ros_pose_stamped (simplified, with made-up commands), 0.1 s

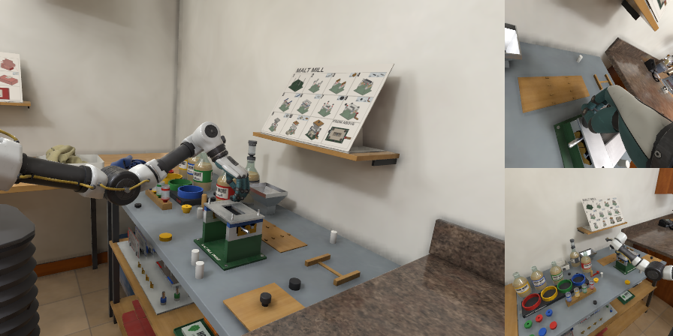R 686 -323 150, 1 0 -100, 45 -89 0, 0, tips 32 60 112, 22 54 124, 4 60 125, -13 54 121, -28 56 110. Base. Camera -62 -987 471, 76 61 -22, 64 -76 8
pose: {position: {x: 0.6862, y: -0.3235, z: 0.1495}, orientation: {x: 0.973, y: 0.232, z: 0.006, w: 0.001}}
gripper: {position: 0.0000}
thumb: {thumb_x: 0.0319, thumb_y: 0.0601, thumb_z: 0.1118}
index: {index_x: 0.0220, index_y: 0.0537, index_z: 0.1240}
middle: {middle_x: 0.0042, middle_y: 0.0602, middle_z: 0.1253}
ring: {ring_x: -0.0127, ring_y: 0.0536, ring_z: 0.1213}
little: {little_x: -0.0279, little_y: 0.0556, little_z: 0.1095}
base: {forward: 0.0000, left: 0.0000, turn_left: 0.000}

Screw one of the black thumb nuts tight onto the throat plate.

pose: {position: {x: 0.6855, y: -0.3227, z: 0.1505}, orientation: {x: 0.973, y: 0.232, z: 0.006, w: 0.000}}
thumb: {thumb_x: 0.0192, thumb_y: 0.0556, thumb_z: 0.1163}
index: {index_x: 0.0193, index_y: 0.0427, index_z: 0.1190}
middle: {middle_x: 0.0046, middle_y: 0.0503, middle_z: 0.1218}
ring: {ring_x: -0.0127, ring_y: 0.0514, ring_z: 0.1213}
little: {little_x: -0.0279, little_y: 0.0534, little_z: 0.1095}
base: {forward: 0.0001, left: -0.0001, turn_left: 0.000}
